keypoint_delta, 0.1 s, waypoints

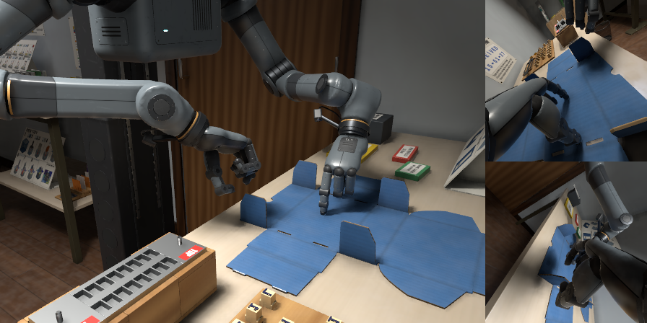R -4 302 678, 38 88 -27, 71 -9 70, 20, tips 17 21 107, 26 71 109, 6 44 75, -13 40 67. L 190 357 743, -1 100 1, 42 0 91, 49, tips 17 -3 125, 28 -92 126, 6 -45 64, -14 -43 56. Base. Camera 376, 0 34 94, 100 1 0

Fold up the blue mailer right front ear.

R508516494503500505495501497t500504500i499495500m500500499r500500499 L500489469499500493504500506t501495500i500506501m500500500r500500500 B500500500
